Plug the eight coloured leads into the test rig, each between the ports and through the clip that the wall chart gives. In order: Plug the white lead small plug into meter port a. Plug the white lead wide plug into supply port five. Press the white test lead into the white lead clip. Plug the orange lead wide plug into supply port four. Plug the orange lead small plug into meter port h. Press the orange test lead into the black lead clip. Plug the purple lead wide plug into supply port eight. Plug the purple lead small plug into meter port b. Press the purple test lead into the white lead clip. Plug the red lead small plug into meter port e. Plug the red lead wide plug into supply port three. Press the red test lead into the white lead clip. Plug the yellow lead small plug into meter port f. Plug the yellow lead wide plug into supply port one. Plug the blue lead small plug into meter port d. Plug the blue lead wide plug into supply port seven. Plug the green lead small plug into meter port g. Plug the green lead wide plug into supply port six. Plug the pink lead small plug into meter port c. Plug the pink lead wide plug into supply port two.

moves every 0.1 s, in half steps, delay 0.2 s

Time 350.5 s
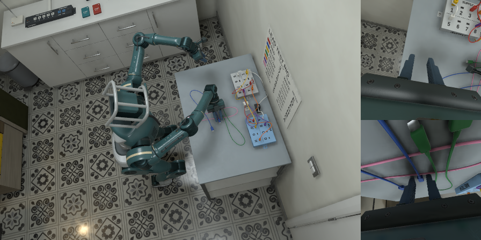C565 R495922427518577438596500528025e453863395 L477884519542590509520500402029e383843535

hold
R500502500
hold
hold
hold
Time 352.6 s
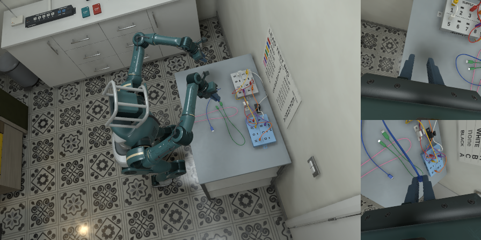C565 R495856434554583488584445499011e450824368 L477884519542590509520500402029e383843535

R491372527539504477500e464458487
R488372528539504477500
R486374532541504480500
R485376534540502482500
R480376537540502482500
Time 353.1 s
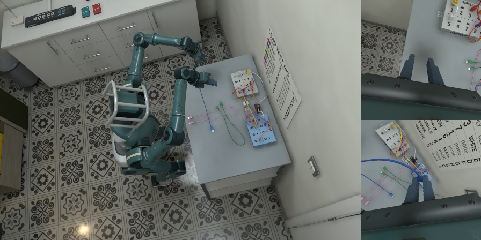C565 R492823440570570513571434475011e442813364 L477884519542590509520500402029e383843535

R475376542543502480500
R470382547543500480500
R470392547540500482500
R470408547538498485500
R468426547533498486500
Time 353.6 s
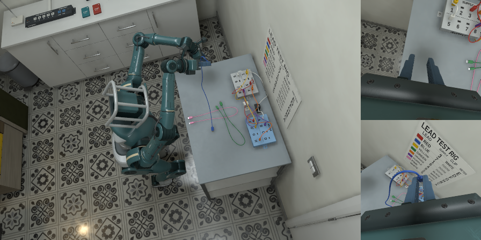C565 R486791451580549535560438450011e432806369 L477884519542590509520500402029e383843535

R474446540525498489500
R478464530516500493500
R486478520509500498500
R491490513
R497496505
